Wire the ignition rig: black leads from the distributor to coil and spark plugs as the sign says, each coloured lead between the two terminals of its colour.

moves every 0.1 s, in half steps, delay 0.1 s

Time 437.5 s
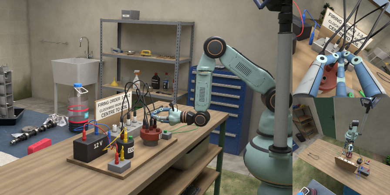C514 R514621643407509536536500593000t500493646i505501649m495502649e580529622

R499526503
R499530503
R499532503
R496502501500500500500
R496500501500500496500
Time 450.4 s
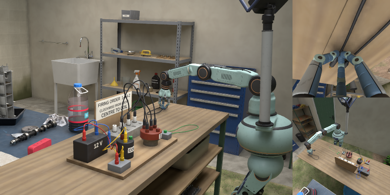C514 R537658827494599515415487551002t500486649i506503650m494503650e602579758

Rt500536473i457475453m542475453
Rt500539470i455475446m544474446
Rt500538470
Rm543475447
hold
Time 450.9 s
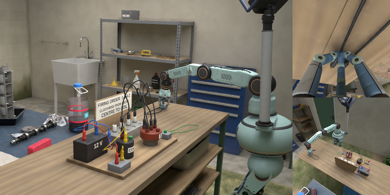C514 R537658827494599514415487551000t500488648i505502649m496502648e602579758

R500488500m543476448
R500460496500498500500
R500432489500502504500
R502412482498510511500
R505404479496518519500
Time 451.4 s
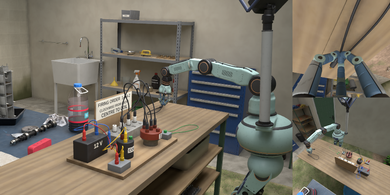C514 R537648825492599514416485552000t500488648i505502649m496501648e602570757

R508406476497524525500
R509406473499530530500
R511408468499534535500
R510414466499534535500
R512418465500536534500
